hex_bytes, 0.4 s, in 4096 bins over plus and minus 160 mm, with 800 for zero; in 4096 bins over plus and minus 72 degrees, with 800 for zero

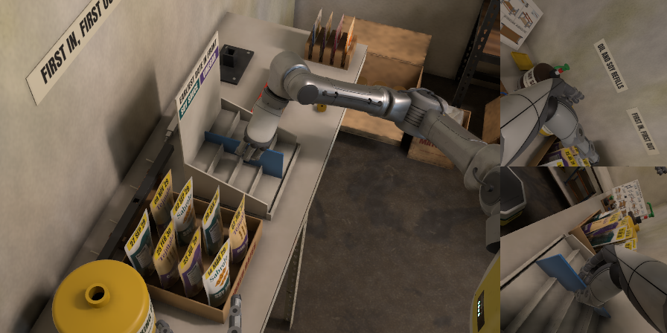R 8 1181 967, -32 91 27, -32 16 -93, 18, tips 16 33 134, 25 68 136, 6 68 135, -11 68 131. L -76 911 404, -31 -2 95, 92 -24 29, 104, tips 9 10 133, 25 -112 135, 7 -113 135, -11 -113 131. Base. Camera 1294, 0 79 61, 100 0 0

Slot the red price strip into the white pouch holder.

71E73661081582A83FD23800800800800800800800800800800800800800800800800800800000800800800800800800800800800800800800800800800
